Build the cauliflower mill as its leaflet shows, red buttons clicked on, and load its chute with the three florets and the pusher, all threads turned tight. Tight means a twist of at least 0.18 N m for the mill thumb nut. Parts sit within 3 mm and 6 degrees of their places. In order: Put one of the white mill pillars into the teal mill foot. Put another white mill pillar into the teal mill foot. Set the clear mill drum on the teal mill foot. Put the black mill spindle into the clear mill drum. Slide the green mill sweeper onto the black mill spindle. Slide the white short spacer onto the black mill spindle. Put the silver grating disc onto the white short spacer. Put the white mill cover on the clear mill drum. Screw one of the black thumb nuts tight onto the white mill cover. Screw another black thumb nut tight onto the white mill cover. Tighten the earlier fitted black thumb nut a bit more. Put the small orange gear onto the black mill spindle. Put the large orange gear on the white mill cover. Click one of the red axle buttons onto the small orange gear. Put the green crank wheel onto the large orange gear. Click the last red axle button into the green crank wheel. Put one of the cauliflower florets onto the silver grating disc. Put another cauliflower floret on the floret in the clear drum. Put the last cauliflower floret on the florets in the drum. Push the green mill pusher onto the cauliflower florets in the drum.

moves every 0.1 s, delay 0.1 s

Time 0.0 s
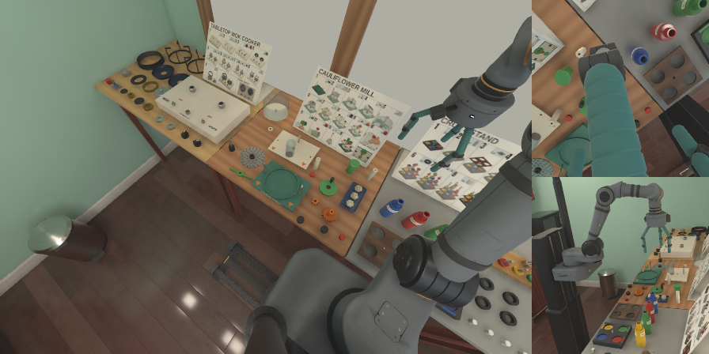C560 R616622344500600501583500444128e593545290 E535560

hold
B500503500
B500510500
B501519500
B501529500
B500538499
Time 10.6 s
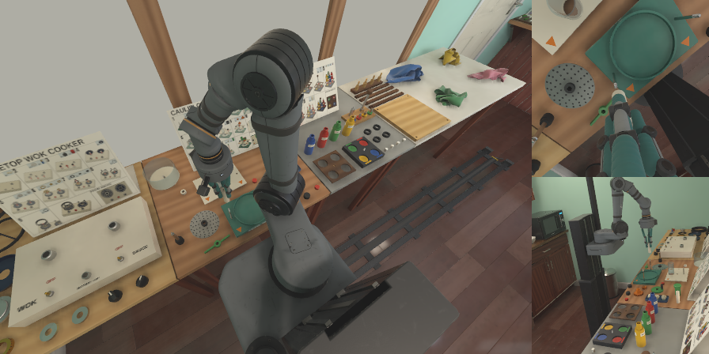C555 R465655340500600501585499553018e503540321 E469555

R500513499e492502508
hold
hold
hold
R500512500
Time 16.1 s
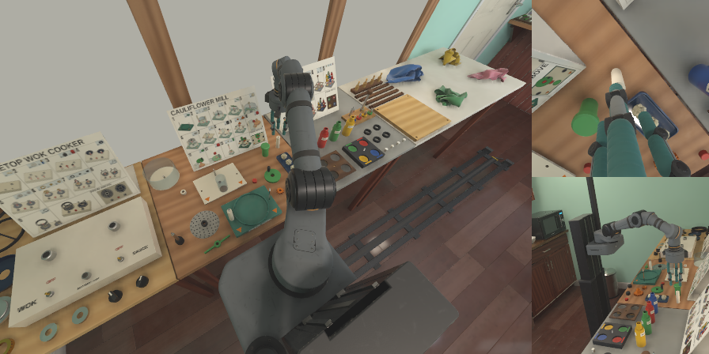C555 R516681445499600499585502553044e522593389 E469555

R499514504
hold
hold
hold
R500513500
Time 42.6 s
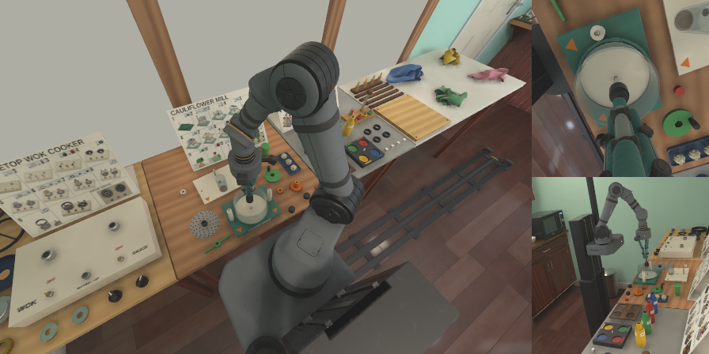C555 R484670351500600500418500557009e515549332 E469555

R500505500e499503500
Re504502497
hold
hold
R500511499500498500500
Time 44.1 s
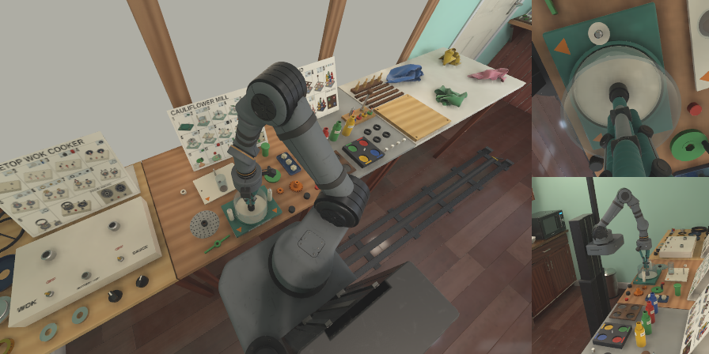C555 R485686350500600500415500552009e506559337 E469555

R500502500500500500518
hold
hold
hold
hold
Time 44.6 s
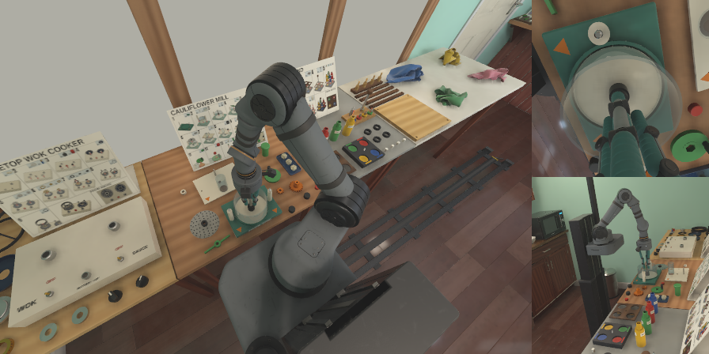C555 R485687350500600500415500552028e506559337 E469555

hold
hold
hold
R500487500
R500474500
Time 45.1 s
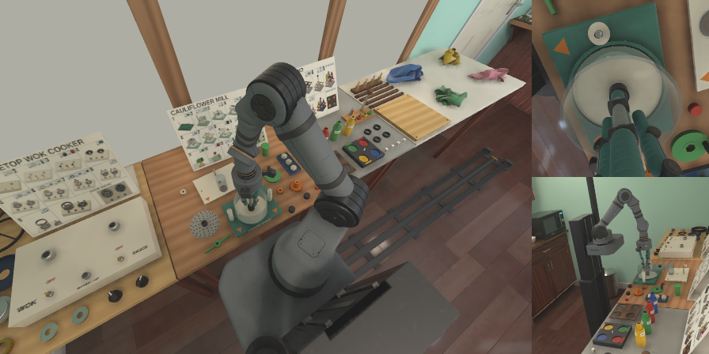C555 R485686350500600500415500552028e506559337 E469555

R500465499
R499463497500501499500
R493468492500502499500
R486477485500504499520
R478488475499507500500
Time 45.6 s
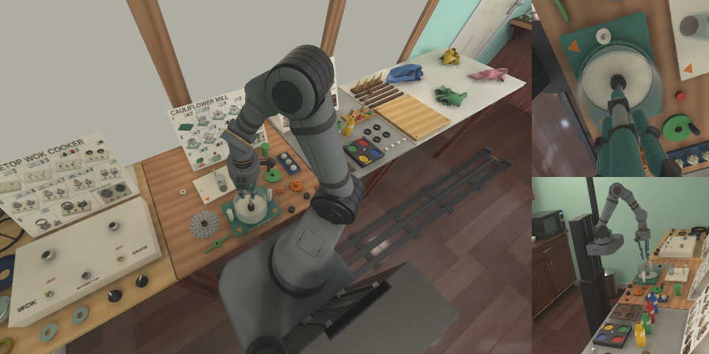C555 R482669348500600501416499554027e514549330 E469555

R471497467499509500500
R467505464500510500500
R467512463500510500500
R469519464499509500500e469515487
R470524466499509501500
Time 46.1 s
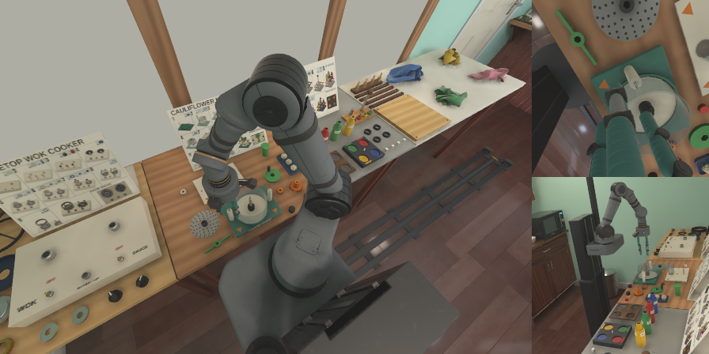C555 R467670330500600501426500568048e505549324 E469555

R473529468499508501500
R475534471499507501500
R478539477500506501500
R484541483500505502500
R492536491
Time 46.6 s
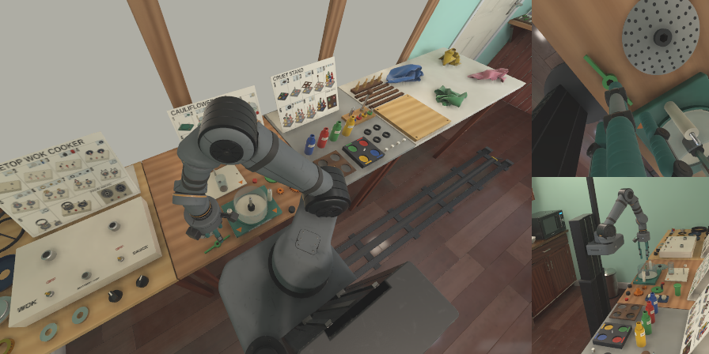C555 R454690314500600501437500578048e483565315 E469555

R498528497499501501500
R500516500
hold
hold
hold
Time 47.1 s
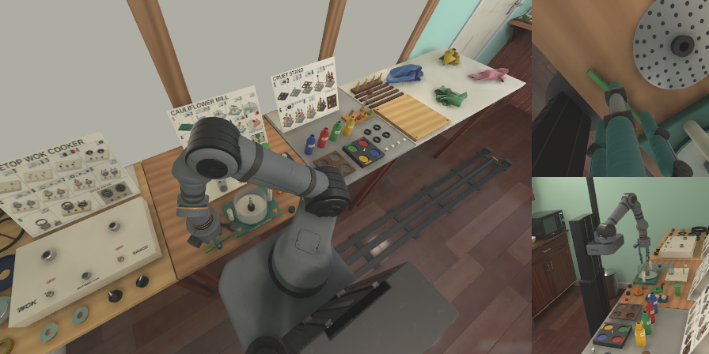C555 R453698313500600500438500578048e478571314 E469555

hold
R500510500
R500519500
R499521500
R499516500
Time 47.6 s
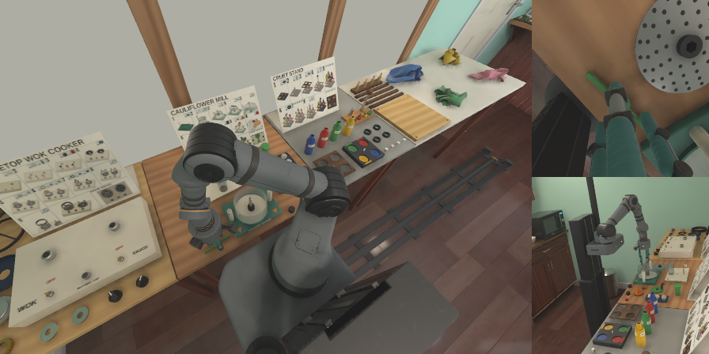C555 R453703313500600500438500578048e476574314 E469555

R500509500
R500503500
hold
R500500500500500500466
hold
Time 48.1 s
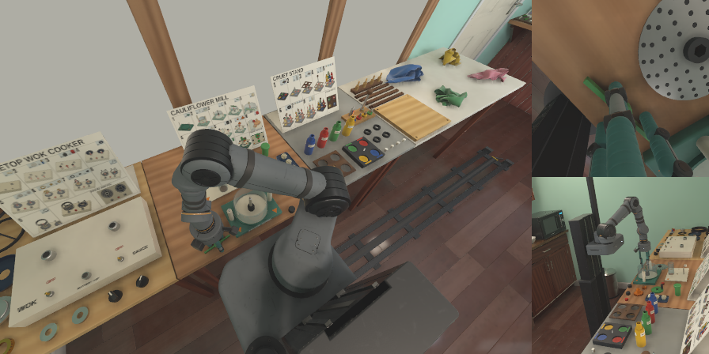C555 R452707313499600500438500578048e474577314 E469555

hold
hold
hold
hold
hold
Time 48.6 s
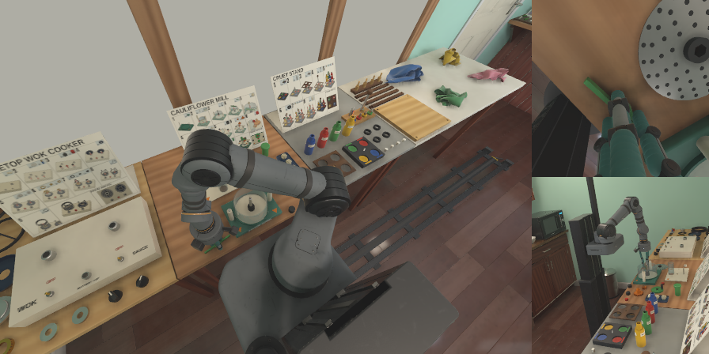C555 R453707313500600500438500578026e474577314 E469555

hold
hold
hold
R500486500
R501471501
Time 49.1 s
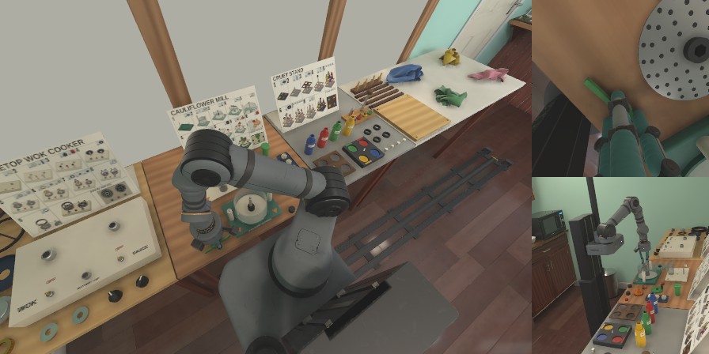C555 R453704313499600500438500578026e475576314 E469555

R506459506500501500500e527470504
R512455513500502500500e533467508
R518455521500503500500
R523459527500504499500
R527463531500505499500
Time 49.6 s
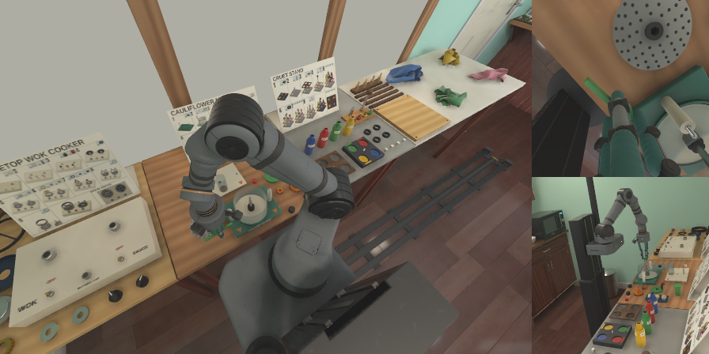C555 R459682321498600500441499581026e492558319 E469555

R529465533500506499500
R532468535500506499500
R532471537500506498500
R532476538500506499500
R532481538501506499500
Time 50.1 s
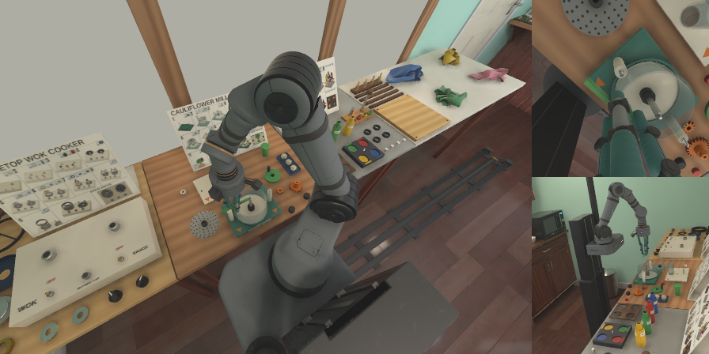C555 R474666338498600499449500586026e510549325 E469555

R528491531501505499500
R521502523501504499500
R511514513
R503519505
R500513501
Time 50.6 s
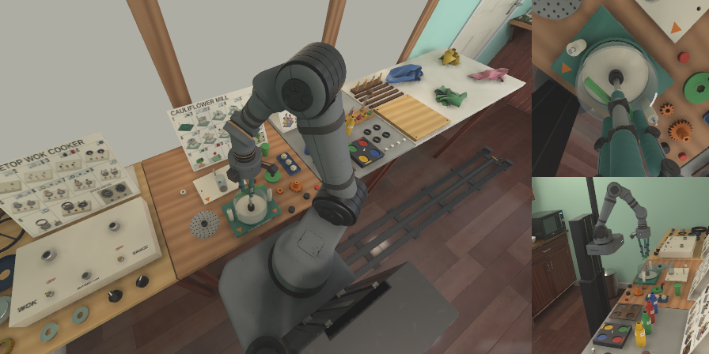C555 R485668351499600500455500589026e517548330 E469555

R500504500500500500500
hold
hold
R500513500500498500500e496508502
R500524500500496500500
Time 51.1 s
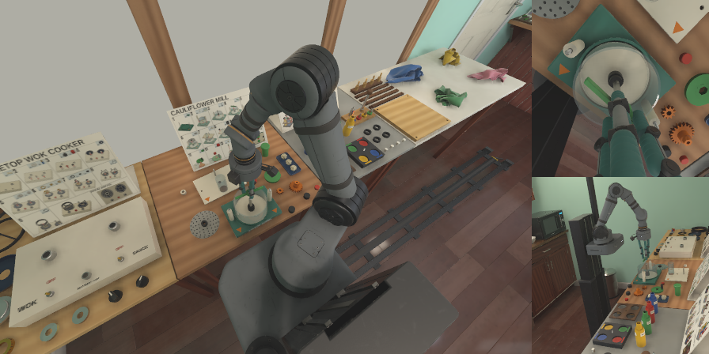C555 R484669351499600500454499589026e516549331 E469555

R500524499500497500500
R500517500500498500500
R500515500
R500516500
R500523500
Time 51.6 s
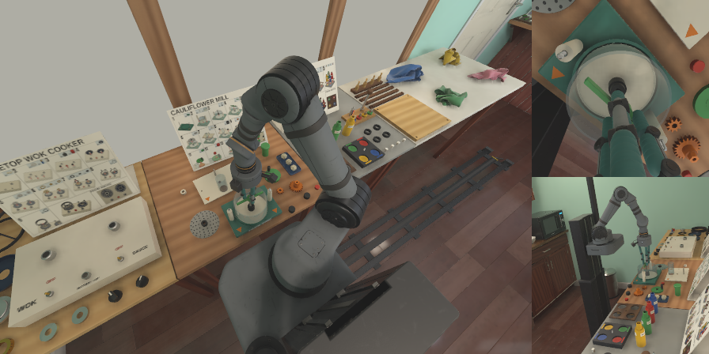C555 R484681351500600500450500587026e509556335 E469555

R500530500
R500528500
R500521500
R500510500
hold
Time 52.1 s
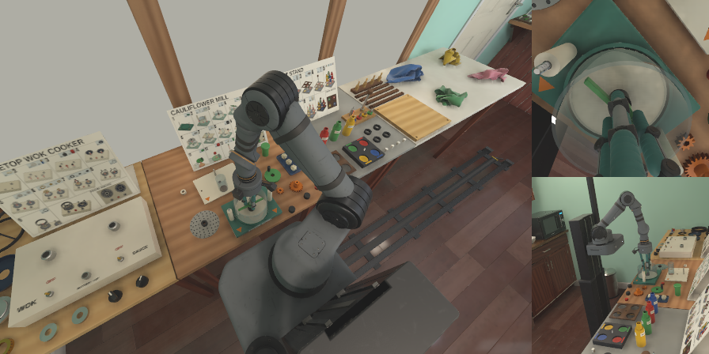C555 R485693351500600500451500587026e503564339 E469555

R500501500
hold
R500501500500500500515
hold
hold
